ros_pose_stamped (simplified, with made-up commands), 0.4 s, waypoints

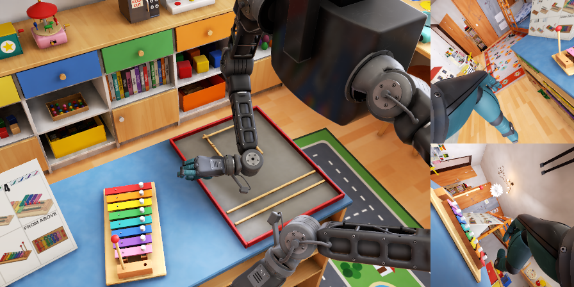R 341 -174 108, 67 -53 -51, 66 12 74, 10, tips 17 29 106, 18 65 107, 6 44 74, -10 41 65. L 429 318 239, 0 0 -100, -100 0 0, 96, tips 15 12 123, 21 -106 124, 4 -106 125, -13 -107 122. Camera 716 664 1171, -36 -61 -71, -86 50 1
right_pose: {position: {x: 0.3409, y: -0.1744, z: 0.1078}, orientation: {x: 0.656, y: 0.570, z: 0.090, w: 0.486}}
right_gripper: {position: 0.0104}
right_thumb: {thumb_x: 0.0174, thumb_y: 0.0289, thumb_z: 0.1062}
right_index: {index_x: 0.0177, index_y: 0.0646, index_z: 0.1074}
right_middle: {middle_x: 0.0063, middle_y: 0.0440, middle_z: 0.0739}
right_ring: {ring_x: -0.0099, ring_y: 0.0407, ring_z: 0.0655}
left_pose: {position: {x: 0.4288, y: 0.3185, z: 0.2388}, orientation: {x: 0.707, y: -0.707, z: 0.000, w: 0.001}}
left_gripper: {position: 0.0960}
left_thumb: {thumb_x: 0.0151, thumb_y: 0.0120, thumb_z: 0.1231}
left_index: {index_x: 0.0211, index_y: -0.1056, index_z: 0.1242}
left_middle: {middle_x: 0.0040, middle_y: -0.1062, middle_z: 0.1253}
left_ring: {ring_x: -0.0125, ring_y: -0.1069, ring_z: 0.1215}

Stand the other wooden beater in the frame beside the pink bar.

right_pose: {position: {x: 0.2533, y: -0.2310, z: 0.0930}, orientation: {x: 0.807, y: 0.428, z: 0.114, w: 0.391}}
right_thumb: {thumb_x: 0.0175, thumb_y: 0.0287, thumb_z: 0.1062}
right_index: {index_x: 0.0176, index_y: 0.0645, index_z: 0.1073}
right_middle: {middle_x: 0.0063, middle_y: 0.0441, middle_z: 0.0739}
right_ring: {ring_x: -0.0099, ring_y: 0.0407, ring_z: 0.0648}
left_pose: {position: {x: 0.4290, y: 0.3185, z: 0.2389}, orientation: {x: 0.707, y: -0.707, z: -0.001, w: 0.000}}
